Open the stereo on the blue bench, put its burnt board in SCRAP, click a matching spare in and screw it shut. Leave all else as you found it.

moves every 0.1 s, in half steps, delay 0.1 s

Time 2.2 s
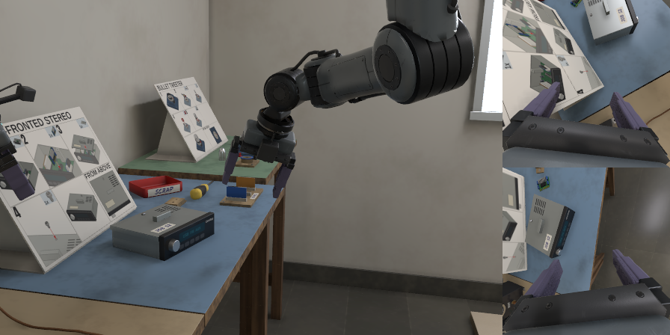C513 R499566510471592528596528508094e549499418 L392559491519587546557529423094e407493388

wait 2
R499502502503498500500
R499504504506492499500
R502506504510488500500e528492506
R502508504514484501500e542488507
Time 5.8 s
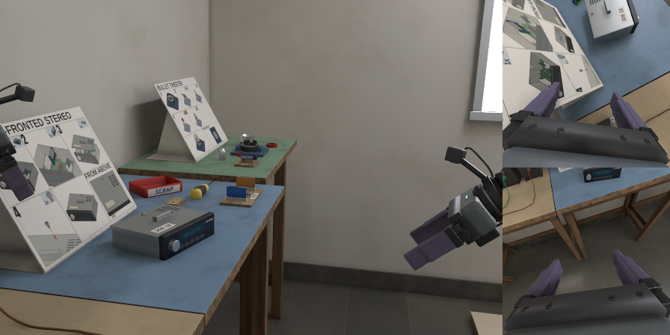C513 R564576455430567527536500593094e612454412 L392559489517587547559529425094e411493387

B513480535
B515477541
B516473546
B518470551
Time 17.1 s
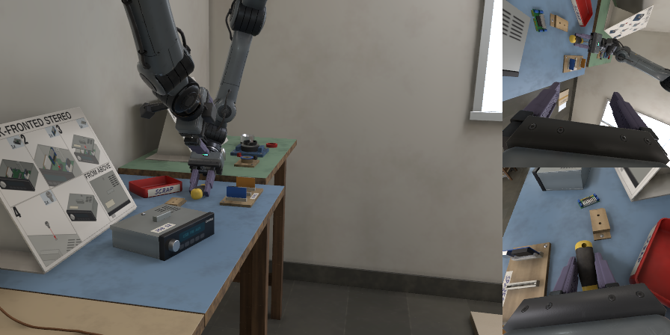C513 R463602619485567427402500520033e496478657 L474545552519549585511413548094e457459437

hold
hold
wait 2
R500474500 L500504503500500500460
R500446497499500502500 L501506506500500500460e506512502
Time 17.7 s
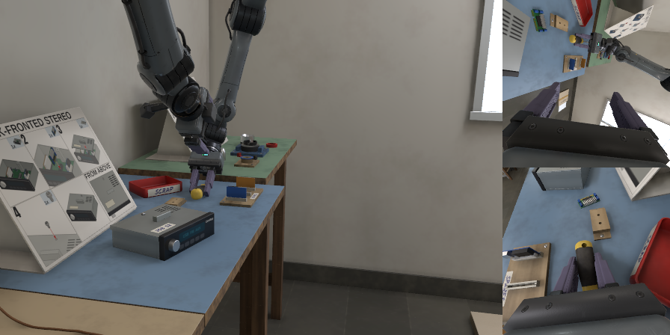C513 R463601619486567427402500520033e496478657 L474545552519549585511413548094e457459437

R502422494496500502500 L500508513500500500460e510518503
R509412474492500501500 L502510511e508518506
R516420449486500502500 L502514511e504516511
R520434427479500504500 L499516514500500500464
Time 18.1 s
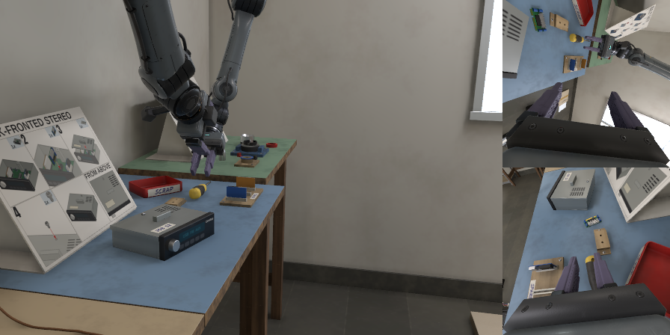C513 R464584615484564425402500520022e497464670 L474547555519549585511413548079e458462437

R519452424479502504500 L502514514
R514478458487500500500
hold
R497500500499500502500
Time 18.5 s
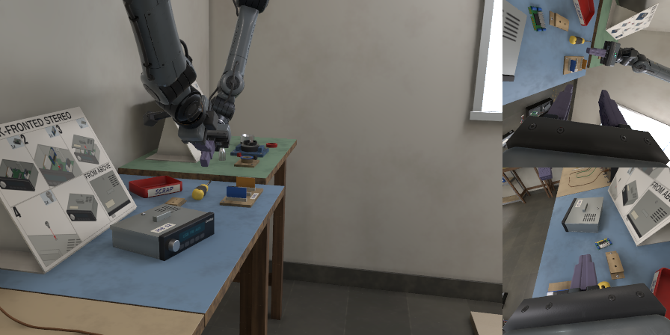C513 R468576603483555418402500520000e500461673 L474549557519549585511413548050e458465440

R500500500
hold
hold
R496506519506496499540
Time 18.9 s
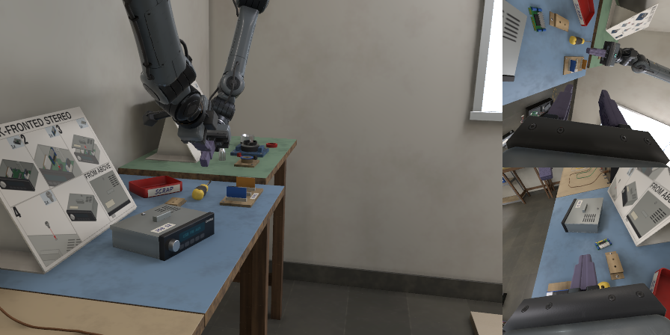C513 R468576603483555418402500521000e500462673 L474549557519549585511413548050e458465440

R490514540511494498540
R484520558514492498540
R485524566515490496540
R485520556515490496540
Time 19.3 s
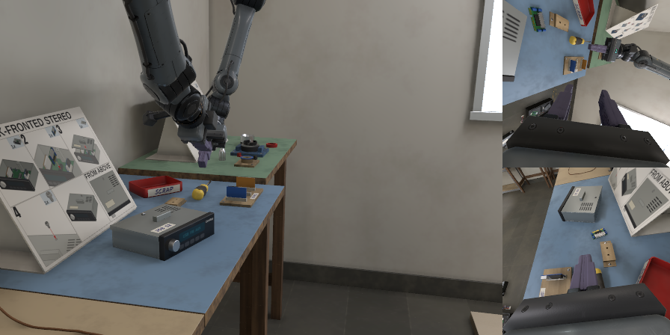C513 R465579613487562422401499515006e498460673 L474549557519549585511413548050e458465440

R491514538512492497540
R496508519506496499532
hold
hold
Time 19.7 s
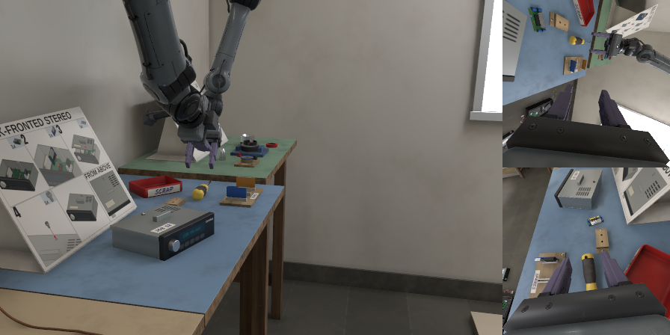C513 R463582620492567426401500511060e495459673 L474549557519549585511413548050e458465440

hold
R502520497500502500494
R502542494
R503554490
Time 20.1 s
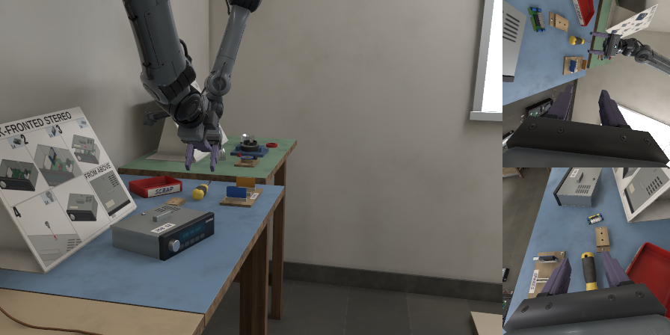C513 R464585620491567426401500511059e495461672 L474549557519549585511413548050e458465440

R500556493501502498500
R501550496501502498500
R502542497
R500536500
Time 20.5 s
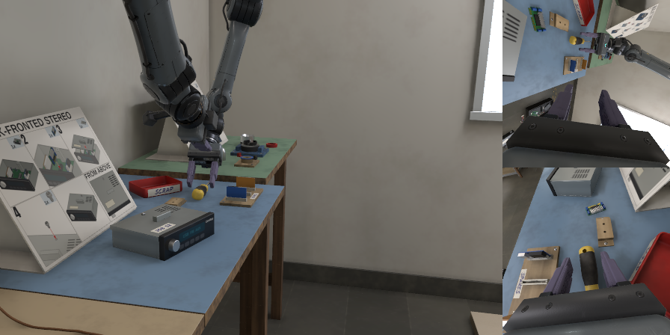C513 R464596619491567426401501512053e494472663 L474549557519549585511413548050e458465440

R500530500
R500518500
hold
hold
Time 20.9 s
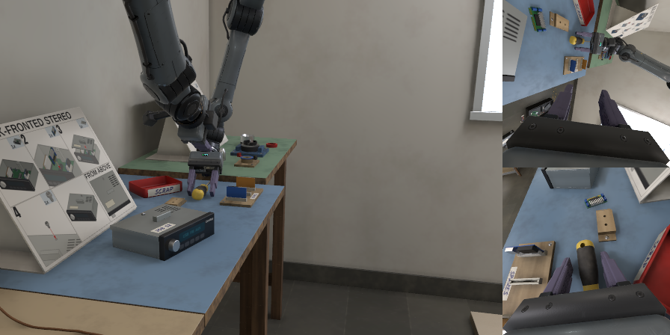C513 R464602618491567426401500512053e494478657 L474549557519549585511413548050e458465440

R500500500500500500460
R500500500500500500460
R500500500500500500460
R500500500
R500500500500500500460
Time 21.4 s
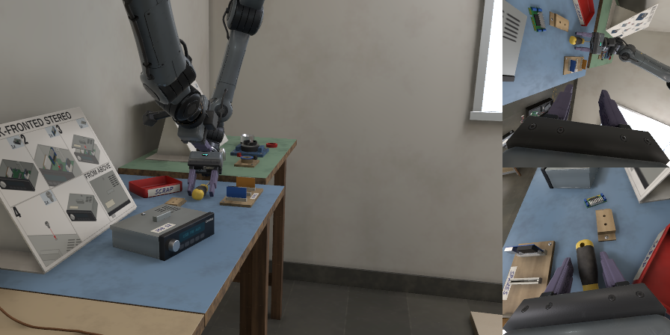C513 R464602619491567426401500512044e494478657 L474549557519549585511413548050e458465440

R501500498500500500466
hold
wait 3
R500476500 L500502503
R501446498 L500504503
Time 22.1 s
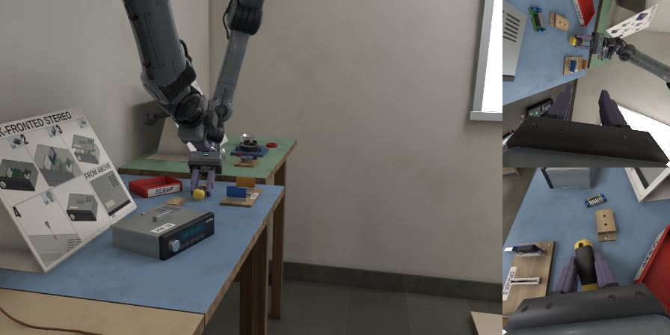C513 R464602618491567426401500512033e494478657 L474549557519549585511413548050e458465440

R501424496497500500500 L500504507
R505414476492502501500 L500506507
R513420450486502502500 L501508506
R518432429479504504500 L501508506
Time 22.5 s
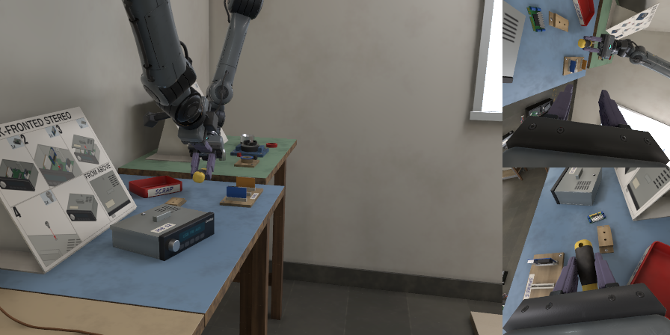C513 R465586616490565425401500513033e495464669 L474550558519549585511413548050e458466441

R522444414476506505500 L501506506
R524452411475506504500 L502506507
R523456410474506505500 L502506507
R524456411474506505500 L499506504
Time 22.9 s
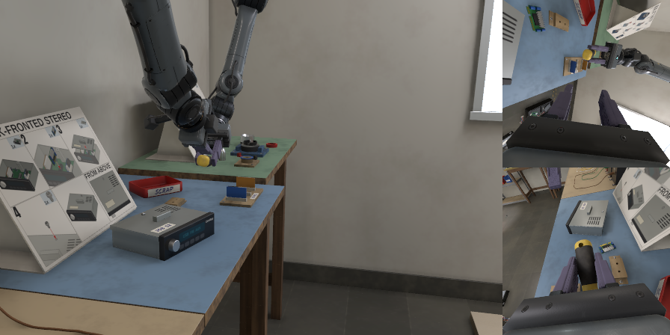C513 R469573598485552416401500517033e499462673 L474552559519549585511413548050e458467443

R524456411474506505500 L500506503
R522460417476504505500 L499504504
R518466433482504504500 L499504504
R512476454486504502500
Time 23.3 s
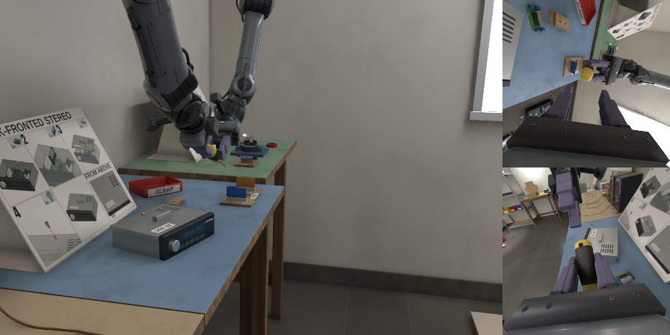C513 R475564578480534408402500521033e503467670 L474553560519549585511413548050e458468444

R508488476
hold
hold
hold
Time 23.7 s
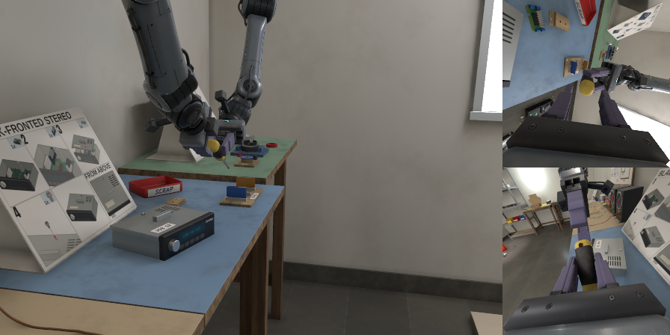C513 R477561572478528406403501523033e504469669 L474553561519549585511413548050e458468445

hold
hold
L506510522500498500500
L513522542499496502500
L516526552
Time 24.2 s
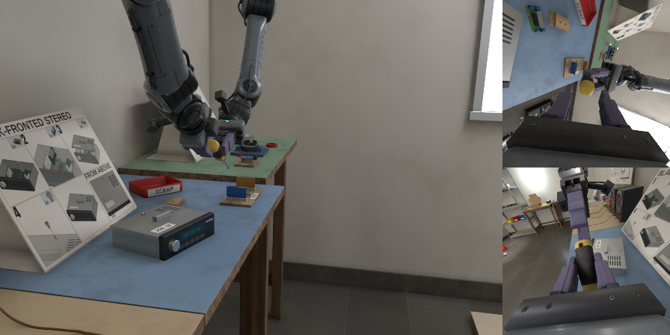C513 R477561572479528406403501523033e504469669 L475554562519549585511413548050e459470446

L511526548499498502500
L509524542
L508518533
L503510520
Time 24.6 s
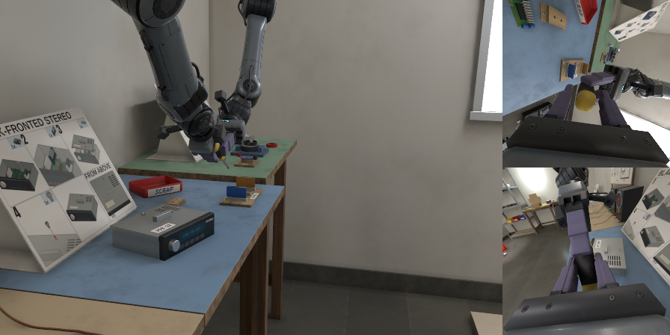C513 R477561572479528406403501523033e504469669 L478560573517550585511413549050e460476456

hold
L500502500500500500460
L501500498500500500460
L501500498500500500460
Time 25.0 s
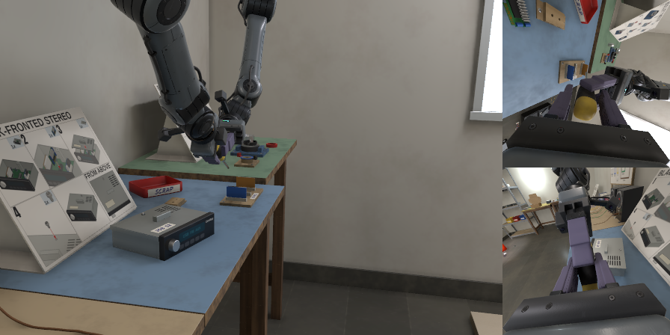C513 R477561572479528406403501522033e504469669 L478561576517550585511413549050e461478458

hold
L501500498500500500463
hold
hold
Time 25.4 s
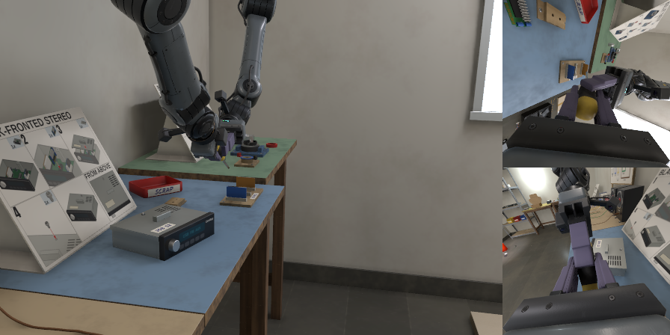C513 R477561572479528406402501522033e504469669 L478561576517550585511413549030e461478458

R500500500
L500500500
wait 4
R500500500499500502521
hold
hold
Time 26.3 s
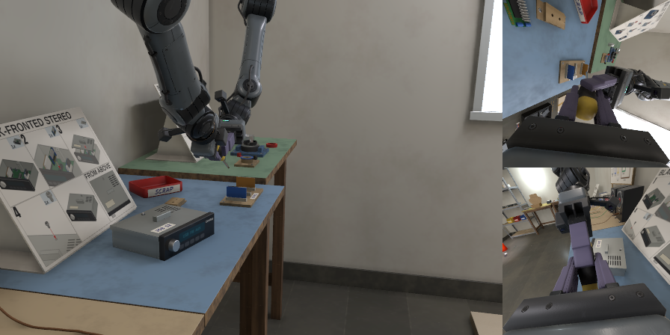C513 R477561572479528406402501522033e504469669 L478561576517550585511413549030e461478458

hold
hold
hold
R502490511
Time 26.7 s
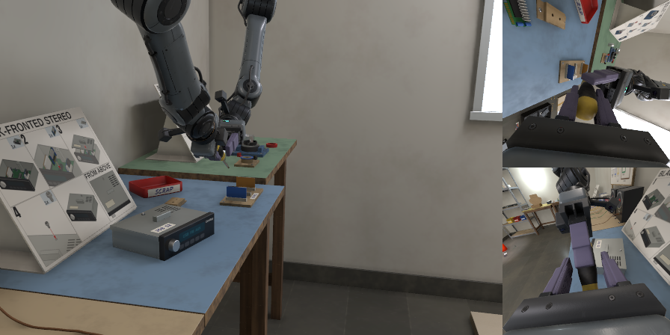C513 R477561572479527406403500522054e504469669 L478561576517550585511413549030e461478458

R507474530
R512464544 L494494498497506508500
R512464544 L486484489493516522500
R506474529 L473470480490530540500e445442504
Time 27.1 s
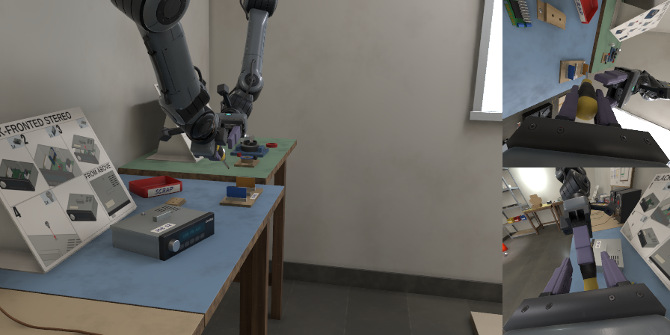C513 R479556578479528406403500522054e506464673 L478561575517551584514414549030e460477458

R502488511 L463460470485542554500e428418509
L452454464481554566500e431408508
L447454458479562572500e443408510
R490506493503502500500 L445456456477570570500
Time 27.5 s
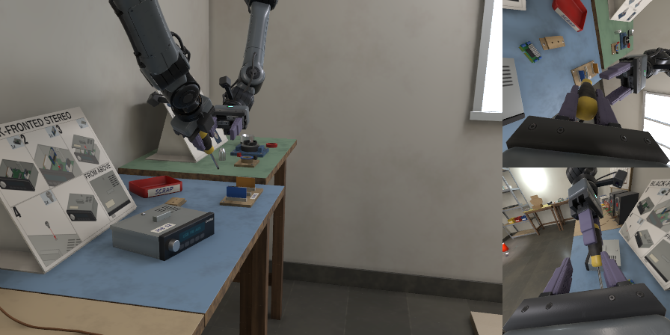C513 R479552582479528406403500522054e507460676 L470553569517567572560435547030e446461459

R474516481508506496500 L445462456476576565500e453406532
R455526466514512495500 L444470455476580559500e463412540
R441534456518516493500 L445476454472584554500e469418552
R430538450520518493500 L443484452470588547500e477428558
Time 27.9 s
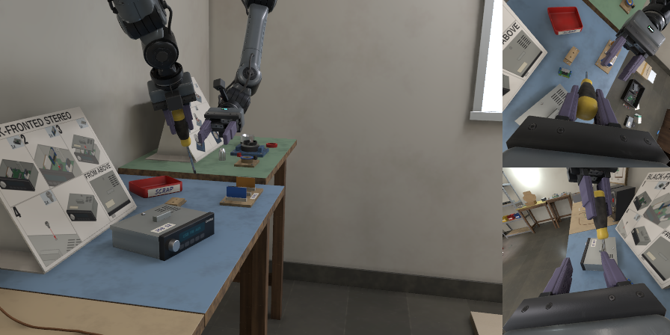C513 R474556578475533409404501527054e505462674 L458545559513586549598482507030e436440465

R428540449522518491500 L442492454470590540500e486450552
R430542450522518491500 L444498455468590533500e491460558
R433544450520518493500 L447504458468588526500e495474556
R438548453518516493500 L454510465473576520500e498482559
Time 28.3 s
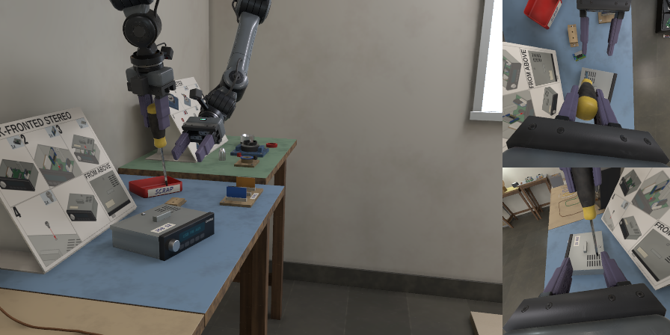C513 R458565566466548420408502540054e499471666 L445543548507598520582506443030e432428477

R448558456515512494500 L466518472478558513500e501488556
R464558465510508497500 L479524482484536508500
R480548477506504499500 L490532493493516502500
R493534490503502500500 L498530499499506502500
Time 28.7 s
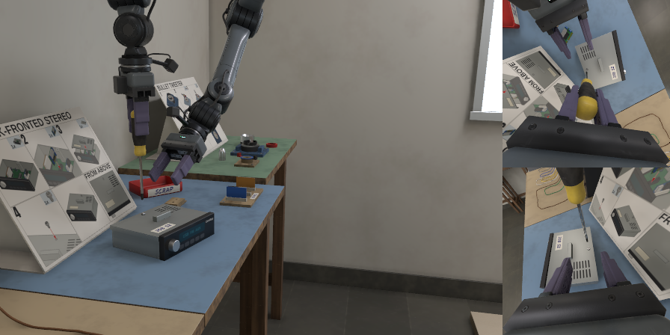C513 R446577556460558428413500549054e493481654 L437546542501600501548500412030e432425488

R498514496 L500514500
hold
hold
hold
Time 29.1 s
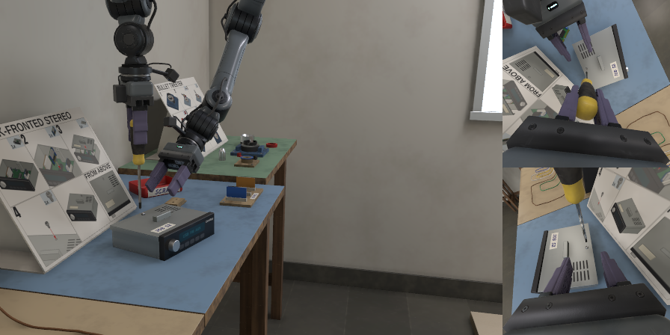C513 R445581555460558430413500549054e493483650 L437550541500600500545500411030e433428489

L506504505
L510508507501500498500
L508510506
L502510501
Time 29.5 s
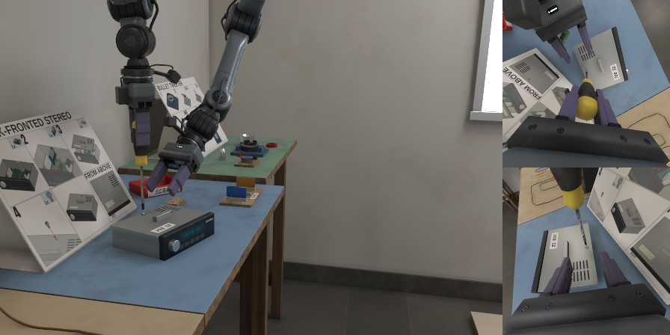C513 R446581555460559430413500549054e493483650 L438551542501600501546500411030e433429490

L500512500
L500512500502492501500
L500508500502450501500e504540471
L500504500500406500500e508558456
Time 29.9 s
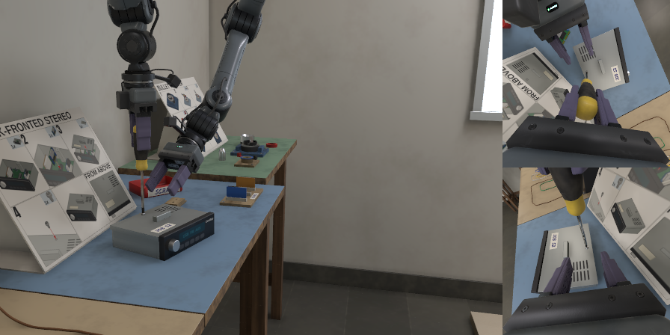C513 R445581555460559430413500549054e493483650 L438554543500600501552501415030e433431490

L500504500500388500500
L500504500500384500500
L500504500500384500500
L500502497501384498500
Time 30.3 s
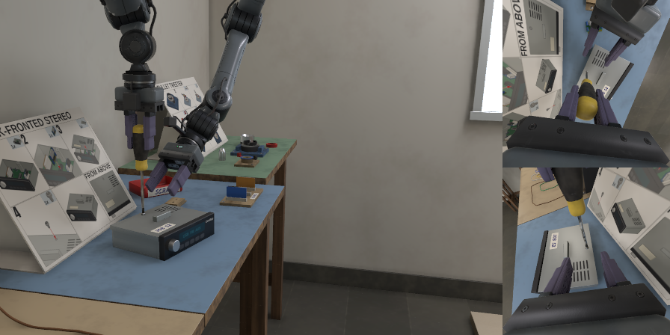C513 R446581555460559430413500549054e493483650 L438554543499600500599501483030e435442482

L500502497501384498500
L501502498500384500500e511528488
L502502501500386500500
L500502500501386498500
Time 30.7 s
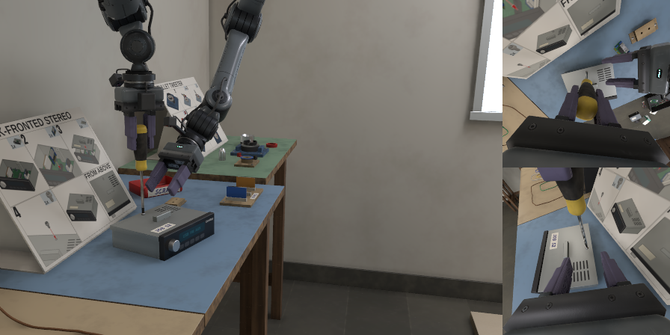C513 R445581555460559430413500549054e493483650 L438554542499600499575501566030e438449478

L501502498501384498500
L503502500501384498500
L502502501500386500500e513526492
L502502501500386500500e506510499
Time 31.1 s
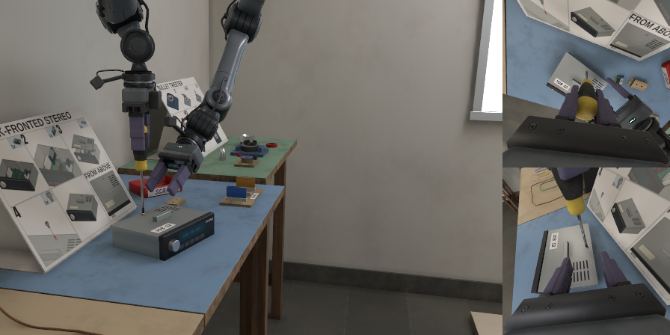C513 R446581555460559430413500549054e493483650 L438554542500600499495501600030e442457475

L500502500501384498500e501502498
L500502500501384498500e500500497
L502502501500386500500e502504497
L502502501500386500500e500500500
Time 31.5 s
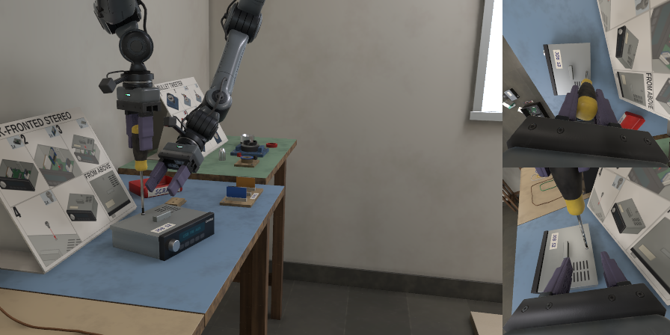C513 R445581555460558430413500549054e493483650 L438554542501600499419501559030e442458475

L502502501500386500500e502504497
L502502501500386500500e502504497
L502502501500384500500e500500497
L500502500500384500500e502504497
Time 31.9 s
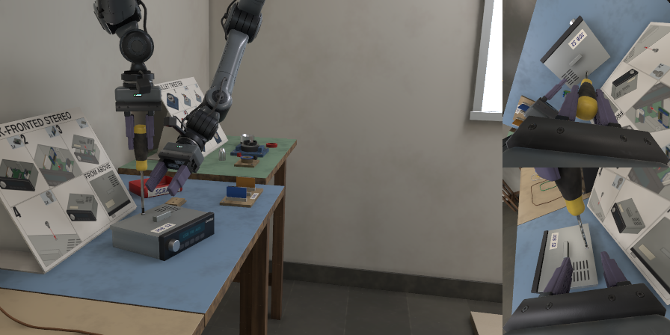C513 R446581555460559430413500549054e493483650 L438554542501600500403501475030e443459474

L502502501500386500500e501502498
L502502501500394500500e501502498
L500502500500434500500
L500502500500478500500
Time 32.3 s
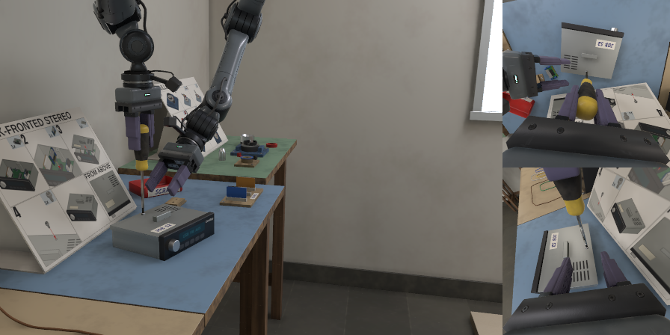C513 R445581555460559430413500549054e493483650 L438554542501600501452501412030e443459474

hold
hold
L502494501
L502488501500510500500e492486501
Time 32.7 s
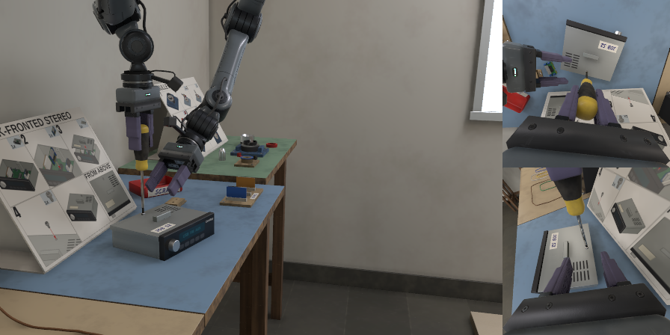C513 R445581555460559430413500549054e493483650 L438554542501600501456501410030e443460473

L500488500500550500500e478460509
L500494500500592500500e476452515
L500498500500610500500
L500500500500612500500
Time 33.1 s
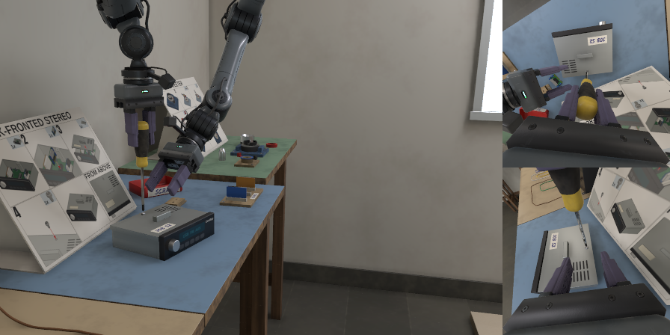C513 R445581555460558430413500549054e493483650 L439552542501600500419501441030e440453475

L498500499500612500500
L500498500500614500500
L500498500500614500500
L500500500500612500500
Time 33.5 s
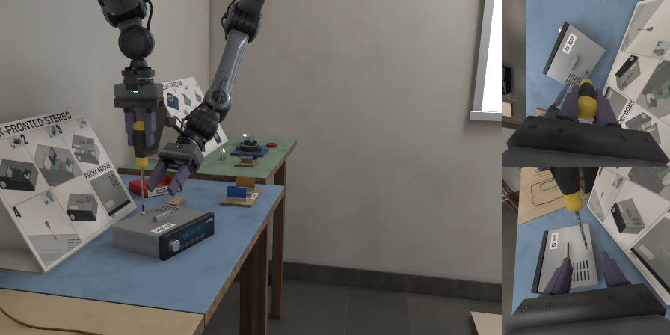C513 R446581555460559430413500549054e493483650 L439552542501600499403501525030e437447479

L500500500501612498500e489462522
L498498499501612498500
L497498500500614500500
L500500500500614500500
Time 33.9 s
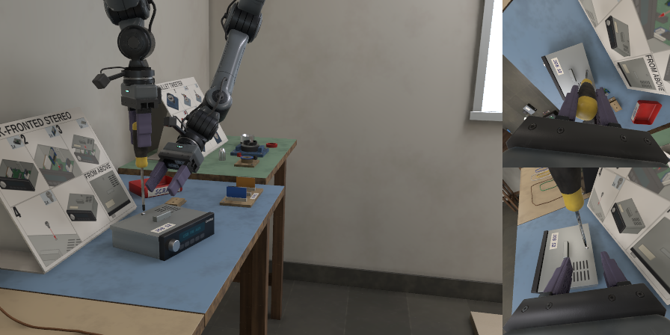C513 R445581555460559430413500549054e493483650 L438552542501600499457501590030e434439483

L500500500502612501500e497486508
L497498500502612501500e499502494
L502500501500614500500e500500500
L502500501500614500500e500498500
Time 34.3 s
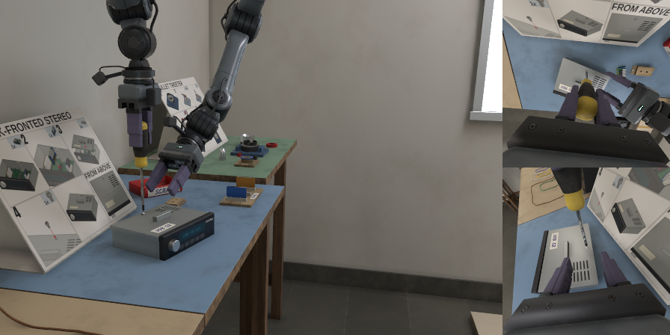C513 R446581555460558430413500549054e493483650 L438552542499600499541501591030e434435486

L499500502500612500500e501502496
L500500500500612500500
L500500500500614500500e499494502
L499498502501614498500e499502494
